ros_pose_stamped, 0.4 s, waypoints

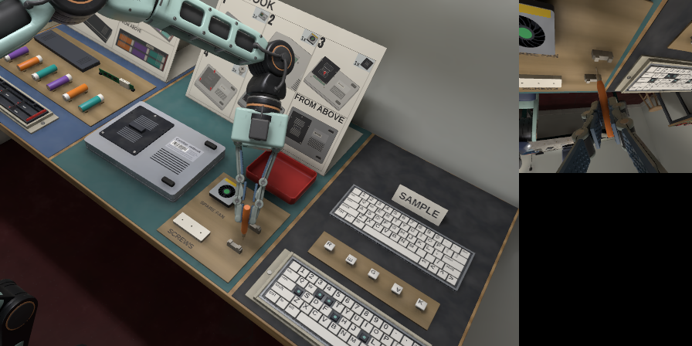R 452 -322 88, -65 -37 -66, 49 -87 0, 12. Base. Camera 22 -596 739, 59 35 -73, 59 -80 9
pose: {position: {x: 0.4524, y: -0.3221, z: 0.0884}, orientation: {x: 0.881, y: 0.232, z: -0.398, w: 0.103}}
gripper: {position: 0.0122}
base: {forward: 0.0000, left: 0.0000, turn_left: 0.000}

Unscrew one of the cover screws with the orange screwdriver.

pose: {position: {x: 0.4524, y: -0.3221, z: 0.0844}, orientation: {x: 0.926, y: 0.247, z: -0.275, w: 0.071}}
gripper: {position: 0.0091}
base: {forward: 0.0000, left: -0.0001, turn_left: 0.000}
